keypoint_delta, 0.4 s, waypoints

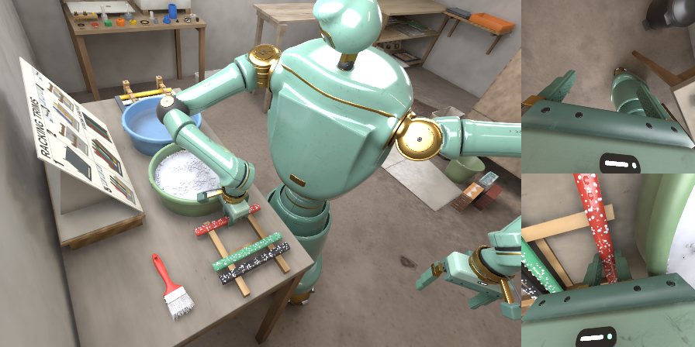R 11 716 507, -3 100 6, -54 -7 84, 23. L 519 584 259, -1 100 -1, -96 0 29, 110. Base. Camera 1520, 11 70 70, 99 -15 0

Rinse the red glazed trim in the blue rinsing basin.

R500486500488499518513502480 L500500500 B500500500
